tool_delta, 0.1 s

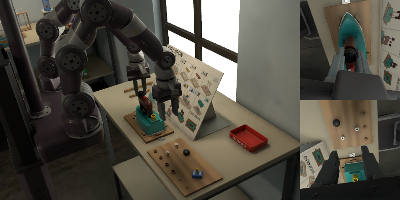R 5 656 1005, 0 100 0, -89 1 -46, 44. L -109 686 1243, 0 100 0, 99 0 15, 24. Base. Camera 1664, -5 51 86, 100 10 0

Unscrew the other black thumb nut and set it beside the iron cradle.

R500500500 L500500498499500448476 B500500500
